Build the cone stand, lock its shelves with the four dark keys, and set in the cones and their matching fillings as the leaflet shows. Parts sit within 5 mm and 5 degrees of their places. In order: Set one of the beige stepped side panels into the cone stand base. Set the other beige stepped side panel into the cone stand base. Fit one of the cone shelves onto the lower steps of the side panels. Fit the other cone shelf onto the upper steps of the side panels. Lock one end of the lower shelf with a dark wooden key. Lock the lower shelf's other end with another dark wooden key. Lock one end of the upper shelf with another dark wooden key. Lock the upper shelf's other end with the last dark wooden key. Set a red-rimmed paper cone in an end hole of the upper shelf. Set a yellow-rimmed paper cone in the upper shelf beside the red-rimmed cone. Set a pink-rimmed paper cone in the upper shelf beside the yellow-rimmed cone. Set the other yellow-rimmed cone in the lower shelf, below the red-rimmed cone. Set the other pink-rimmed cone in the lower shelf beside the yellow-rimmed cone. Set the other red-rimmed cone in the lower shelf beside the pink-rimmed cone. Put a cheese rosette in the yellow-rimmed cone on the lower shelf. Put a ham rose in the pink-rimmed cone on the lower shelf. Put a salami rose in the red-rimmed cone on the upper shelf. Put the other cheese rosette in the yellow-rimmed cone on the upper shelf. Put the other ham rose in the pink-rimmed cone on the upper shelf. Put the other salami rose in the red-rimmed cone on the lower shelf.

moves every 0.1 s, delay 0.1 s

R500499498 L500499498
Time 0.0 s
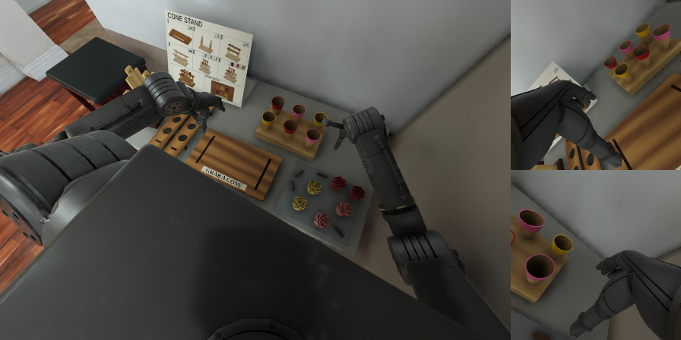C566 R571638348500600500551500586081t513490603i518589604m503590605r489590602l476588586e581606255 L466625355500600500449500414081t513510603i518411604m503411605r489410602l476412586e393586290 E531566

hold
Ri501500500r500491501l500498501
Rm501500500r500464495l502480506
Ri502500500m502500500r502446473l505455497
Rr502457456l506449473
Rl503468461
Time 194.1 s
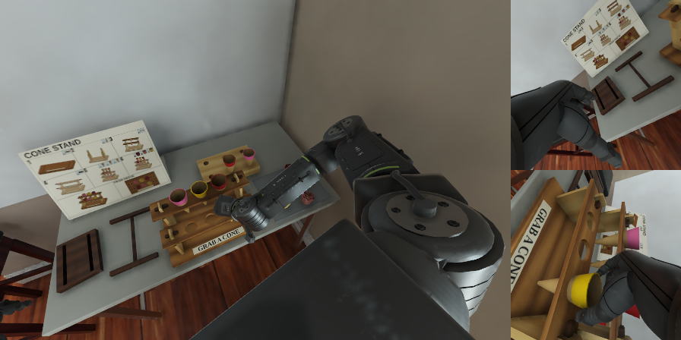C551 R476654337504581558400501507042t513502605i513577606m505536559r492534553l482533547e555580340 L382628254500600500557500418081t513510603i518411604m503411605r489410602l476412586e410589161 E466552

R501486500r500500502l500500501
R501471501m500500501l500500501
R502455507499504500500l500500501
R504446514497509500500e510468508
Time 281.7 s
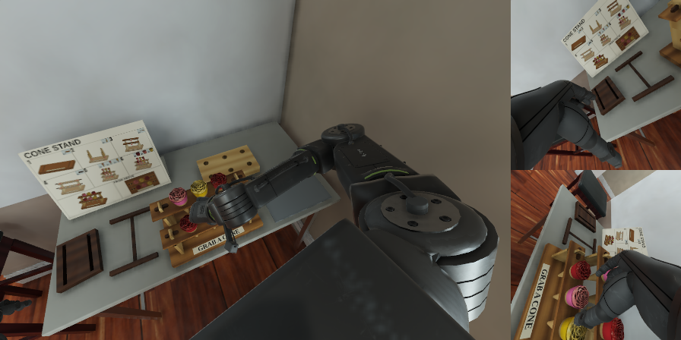C551 R468628313505595530400503507044t513501605i512578606m505537562r491534555l482533550e553583339 L382628254500600500557500418081t513510603i518411604m503411605r489410602l476412586e410589161 E466552

done
